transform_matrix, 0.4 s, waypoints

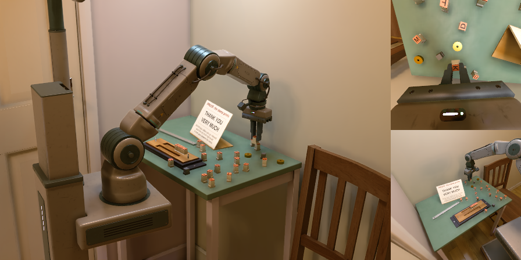R 663 141 73, 0 -1 -100, -33 94 -1, 15. Base. Camera -495 -1549 843, 44 83 -34, 88 -47 0
matrix: -0.945 -0.328 0.002 0.663 -0.328 0.945 -0.005 0.141 0.000 -0.006 -1.000 0.073; gripper: 0.015
base: 0.000 0.000 0.000

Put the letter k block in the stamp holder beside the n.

matrix: -0.734 -0.679 0.001 0.579 -0.679 0.734 -0.003 0.189 0.001 -0.003 -1.000 0.080; gripper: 0.012
